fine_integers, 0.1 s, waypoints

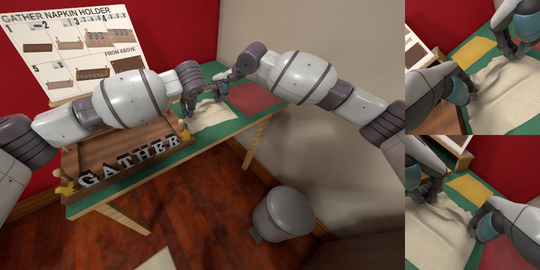R 841 -243 33, 0 0 -100, 91 42 0, 0, tips 20 54 151, 31 66 154, 6 63 154. L 780 -80 22, 0 0 -100, -99 -16 0, 0, tips 23 -54 153, 31 -72 155, 6 -65 152. Base. Camera 257 -18 458, 65 -15 -75, -23 -97 0
84132,-24326,3335,-16863,-26436,-7,0,2048,5395,15082,3083,6601,15410,622,6257,15364,78006,-7951,2205,23954,-20289,-19,0,2293,-5401,15284,3122,-7210,15466,598,-6532,15211,0,0,0

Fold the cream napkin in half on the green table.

84106,-24325,3271,-16816,-26387,83,15,2056,4964,15166,3092,6754,15497,519,6320,15429,77984,-7956,2683,24102,-20230,32,33,2508,-8100,14085,2902,-5372,14727,664,-6146,15006,-15,38,8
